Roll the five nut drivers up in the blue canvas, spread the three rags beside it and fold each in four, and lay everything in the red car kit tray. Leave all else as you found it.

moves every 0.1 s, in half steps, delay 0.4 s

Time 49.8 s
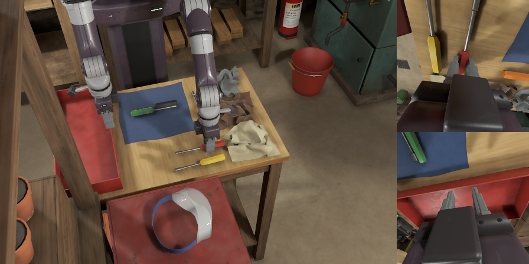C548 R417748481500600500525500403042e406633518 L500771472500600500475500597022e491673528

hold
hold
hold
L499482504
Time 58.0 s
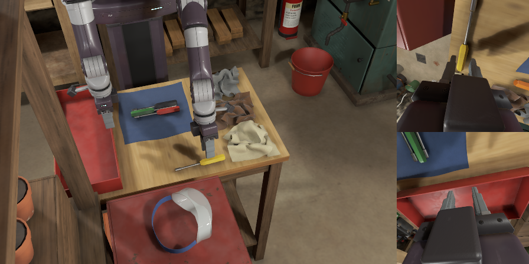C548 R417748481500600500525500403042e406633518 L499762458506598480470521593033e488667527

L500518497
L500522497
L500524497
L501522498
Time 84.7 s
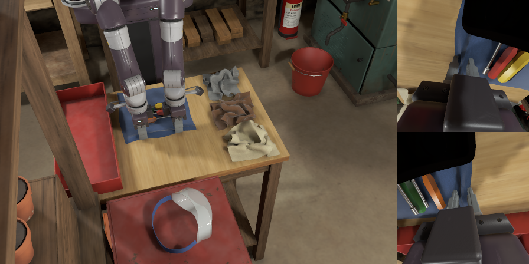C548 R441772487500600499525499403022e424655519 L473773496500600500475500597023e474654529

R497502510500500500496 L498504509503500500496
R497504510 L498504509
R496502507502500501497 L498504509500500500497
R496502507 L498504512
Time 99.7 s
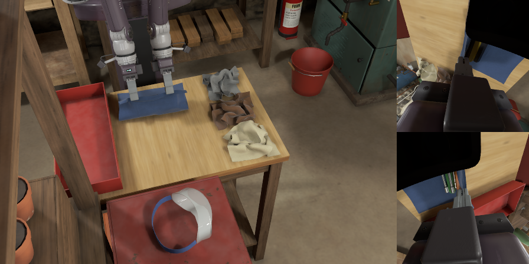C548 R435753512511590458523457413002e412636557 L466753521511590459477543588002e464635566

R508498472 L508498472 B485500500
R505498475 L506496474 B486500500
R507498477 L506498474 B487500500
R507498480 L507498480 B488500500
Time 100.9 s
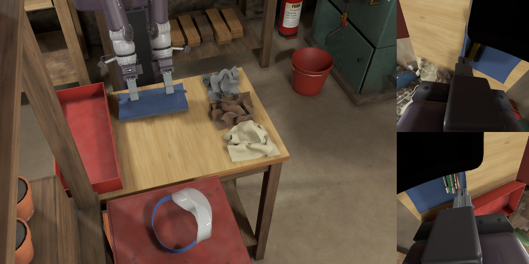C548 R435753512511590458523457413002e411638561 L465753521512590459477543587002e463637572

hold
hold
hold
hold
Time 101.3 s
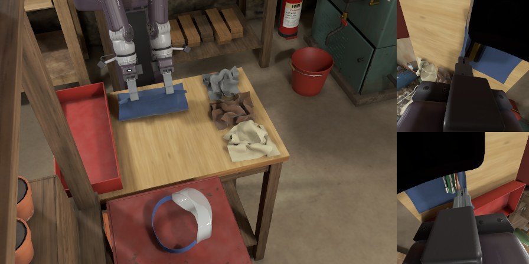C548 R435753512511590458523457413002e411638561 L466753521512590459477543587002e463637572

hold
hold
hold
hold
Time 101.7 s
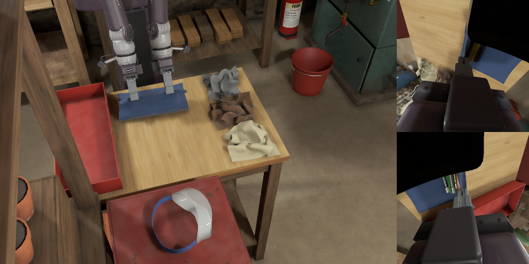C548 R435753512511590458523457413002e411638561 L466753521512590459477543587002e463637572

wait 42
R498500509496500499500 L499500507496500499500
R496502515490500497500 L497502513491500498500
R494502519487500497500 L493502520485500496500
R492504522484500497500 L493504523483502496500
R490506521484502497500e496516523 L495506522483502496500
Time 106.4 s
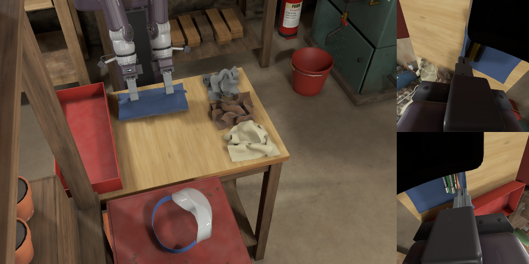C548 R435753512511590458523457413002e411638561 L466753521512590459477543587002e463637572

R493508520484502497500e509508508 L495508522484500497500
R494512519484500497500e513512503 L496512520484500497500e489522517
R496514520485498496500e512518505 L496514520484500497500e488522505
R493516520485500496500e514522502 L495518522485500496500e484524497
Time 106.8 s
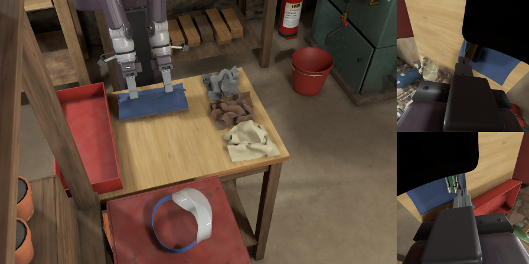C548 R434754516513586450522449417002e408642569 L465754525514586451479551583002e462640579

R493518520485500496500e518526500 L495520522485500496500e481528494
R493520520487500497500 L495520522487500497500
R494520516487500497500e521530500 L496518517488500498500e482530490
R495516512488500498500e515518494 L497514513491500498500e483524489
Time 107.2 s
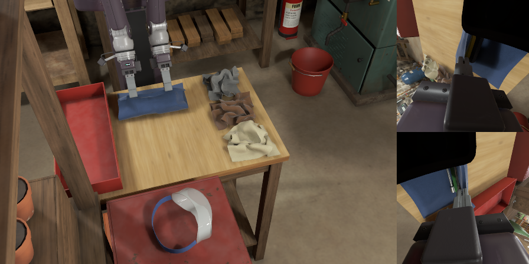C548 R433756520515579441520439423002e410645571 L464756529515579441480561577002e460645583

R497512510493500499500 L498512512491500498500
L499506507496500499500
R498500506
hold
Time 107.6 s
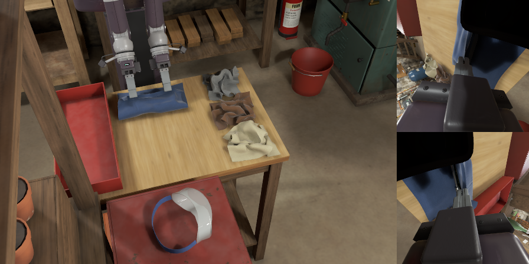C548 R432761524517573434518431429002e414651571 L462761533517573434482568571002e456651581

hold
hold
hold
hold
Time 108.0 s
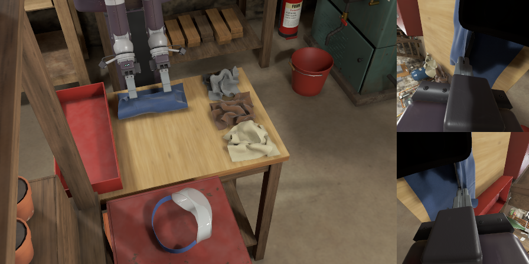C548 R431762525518571432518429432002e415653571 L462763534517571431482571568002e454654581

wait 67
R499502502e508504494 L500502503
R497504503e512506492 L499504504e492506488
R498506506497500500500e511510493 L499508504498500499500e490508484
R498508506 L499510504
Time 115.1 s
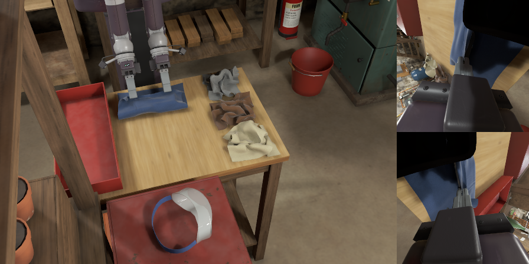C548 R431762525518571432518429431002e415653571 L462763534517571431482571568002e454654581

R496510507 L500510506
R498510509e510512495 L499508507
R498510509498500499500 L499510507497500500500
R498510506 L500510506
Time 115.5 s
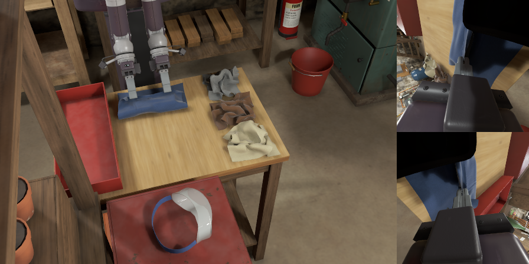C548 R431764525518570431518429432002e417654570 L462764534518571431482571568002e453655579

R498508506e510510495 L500506506
Re511508496 L499504504
R497500503
R497500503
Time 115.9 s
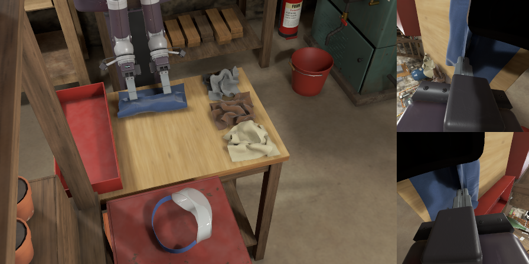C548 R431766527518570431517428432002e419657569 L462766535518570431483572568002e452658579

hold
hold
hold
hold
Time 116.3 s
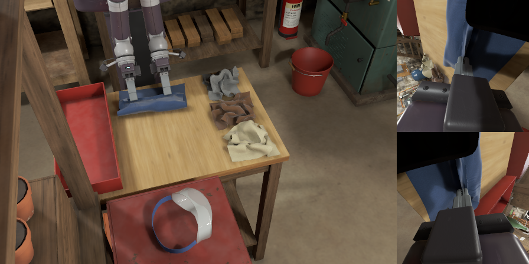C548 R431767527519570431517428433002e420658569 L462768535517570430483572567002e452659579

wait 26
R499498502499500502510
R499498502499500502506
R499498502500502500509
R500496503
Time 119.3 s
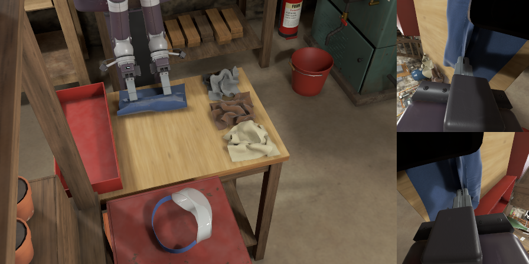C548 R431768527519570431517428433002e420659569 L462768535517570430483572567002e452659579

R500496503500500500505
R499496504
R498494506500500500506
R499490507503500500500
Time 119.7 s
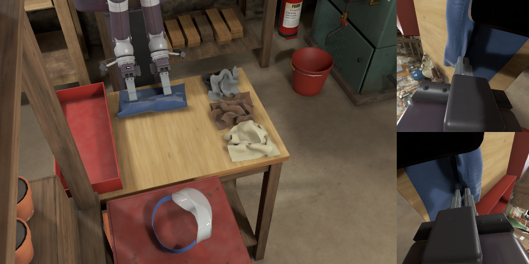C548 R431768527518570430517428433011e420659569 L462768536518570430483572567002e452659579

R498484509507500501507
R497478510510500503500
R495476509513500503506
R496476507515500504500
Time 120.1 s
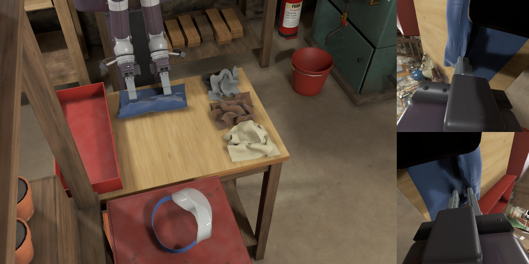C548 R430767528518570431517428432022e420658569 L462768535518570430483572567002e452659579

R497476503519500506510
R500476500522500505500
R501474493526500506510
R503474487530500507500
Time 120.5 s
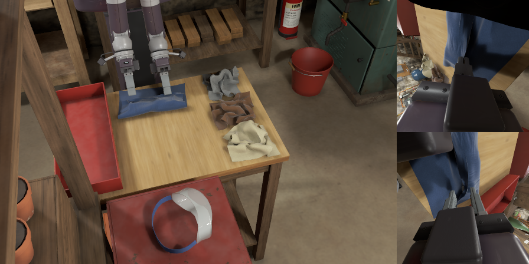C548 R430762530517576437519435427035e419651569 L462768536518570430483572567002e452659579

R504474483532500509510
R504476483532500509500
R504478485528502508510
R505482488520500504500
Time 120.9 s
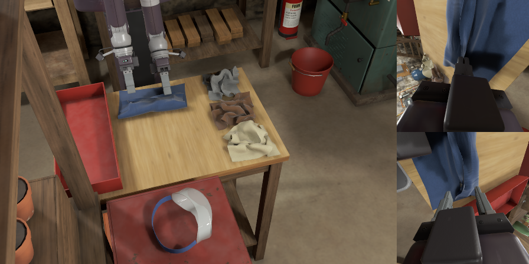C548 R430757528513586451522449417055e416641566 L462768536518570430483572567002e452659579

R505490494514500502500
R501496498
hold
hold
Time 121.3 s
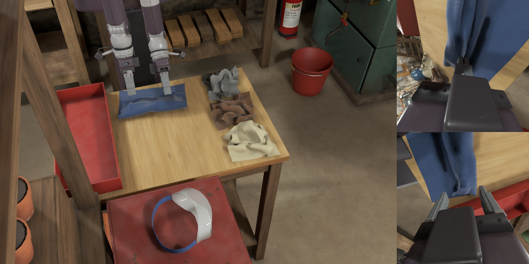C548 R430753525507595471524470408075e415632559 L462768535518570430483572567002e452659579

hold
hold
hold
hold
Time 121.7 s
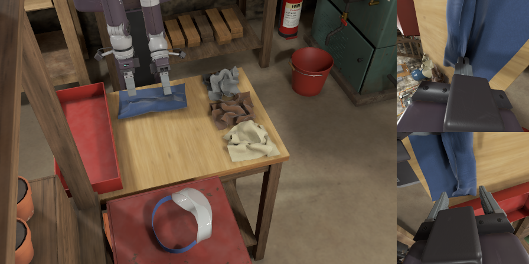C548 R431752524507597475524474406075e416630555 L462768536518570430483572567002e452659579

R503502497509500502505
R506506492515500504500
R505508494513500503500
R501502498504500501500
R500496500
R502496501
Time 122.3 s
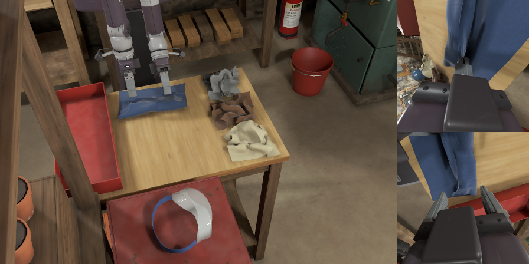C548 R431752523506598479524478405080e417630553 L462768536518569430483572567002e452659579

hold
hold
hold
hold
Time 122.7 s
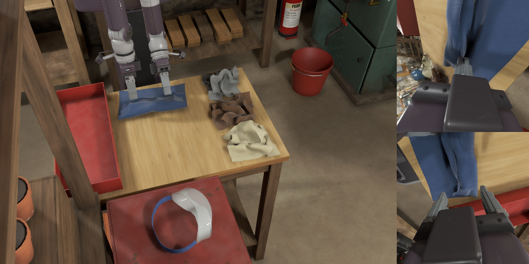C548 R431753522505598482525482405080e419630548 L462768536518570430483572567002e452659579

R500498500498500499500
hold
hold
hold
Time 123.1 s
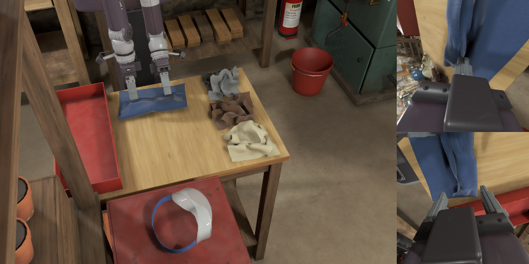C548 R431753522505598482524482405080e419630548 L462768535518570430483572567002e452659579

R500498500500500500505
R501504496507500504500
R503514490519500506506
R506524490525500508500e479546506
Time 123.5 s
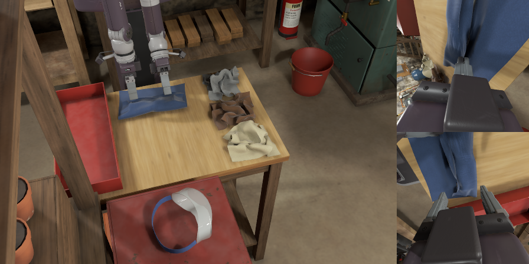C548 R431753522505598482524481405080e419630548 L462768536518570430483572567002e452659579

R509522486525500508500
R508520491523500509500e477554528
R506520492522500514500e483556533
R498530496519500518500e486566535
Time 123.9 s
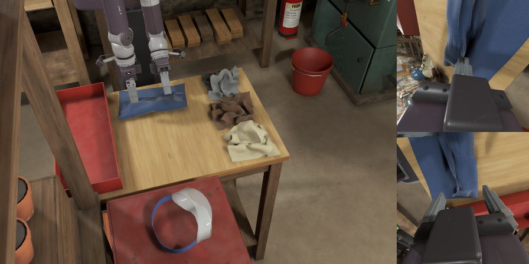C548 R432756521504599489525488404090e421630543 L462767535518569430483572567002e452659579

R493530496510500519500
R500526500504500514500e497548531
R502526501502500513500
R499524502e494548535
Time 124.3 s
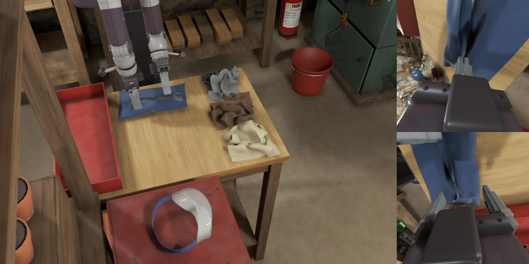C548 R434762520506600501525500403090e420637538 L462768536517570430483572567002e452659579

R503514497
R499512502501498511500e493534539
Re492522540
Re491526542
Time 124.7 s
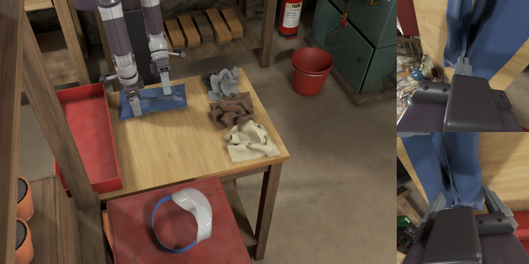C548 R433767519504600506525504403090e420644537 L462767535518569430483572567002e452659579

Re489524543
Re503514521
Re503514521
R499498502500500500500
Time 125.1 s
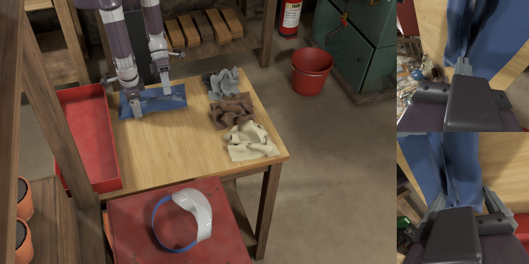C548 R433770519504600505525504403090e420647536 L462768536518570430483572567002e452659579

hold
hold
L500498503500500500510
L500498503500500500506
L500498503500500500507
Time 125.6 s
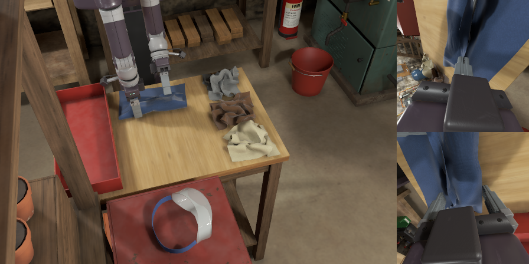C548 R433770519504600505525504403090e420646536 L462768536518570430483572567002e452659579

hold
L499496502
hold
L500498503498500499505
L500498503
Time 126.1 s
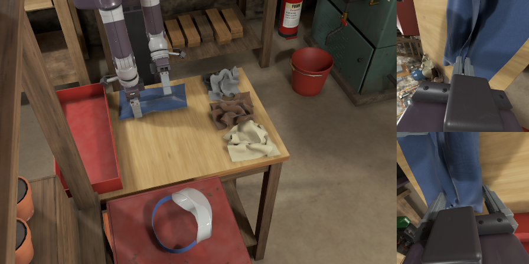C548 R433770519504600505525504403090e420646536 L462768536518570430483572567011e452659579

L499494504500500500506
L496490507504500501500
L497486510506500502507
L497480510509500502500
